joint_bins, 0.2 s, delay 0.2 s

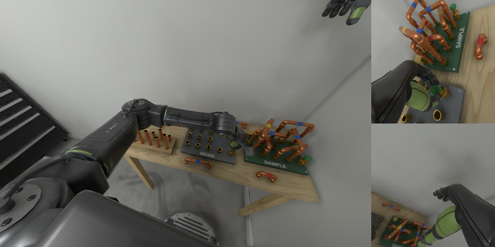R joints 129 26 -82 60 -94 99 -144, 552 -182 522, 0 0 -100, 100 -4 0, 96, tips 15 -12 123, 21 106 124, 4 106 125, -13 107 122, -28 104 102. L joints 74 15 -88 100 48 -64 47, 458 -87 64, 0 2 -100, -73 68 1, 16, tips 16 -30 124, 24 -62 125, 7 -61 125, -10 -40 63, -21 -40 56. Torso joints 457. Base. Camera 100 25 559, 64 22 -74, 32 -95 0

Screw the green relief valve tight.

128 128 128 128 128 128 128 255 128 128 128 128 128 128 128 128 128 128 128 128 128 128 128 129 125 132 105 189 131 28 4 128 127 128 128 128 128 128 128 128 128 128 127 127 129 127 128 128 128 128
